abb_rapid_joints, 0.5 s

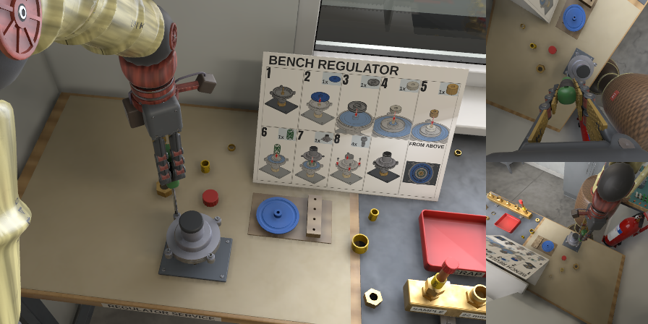R joints 2 -3 32 106 0 45 -120, 486 -16 260, 0 0 -100, -89 -46 0, 30. Torso joints 253. Camera -37 -179 950, 61 4 -79, 7 -100 1
MoveAbsJ [2.2,-3.2,31.8,106.5,0.3,44.6,-120.1], vmax, fine, tool0;
g_MoveTo 30.3;
Set_torso [253.3];

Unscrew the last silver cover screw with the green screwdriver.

MoveAbsJ [2.3,-4.0,31.8,107.0,0.5,44.1,-115.7], vmax, fine, tool0;
g_MoveTo 21.0;
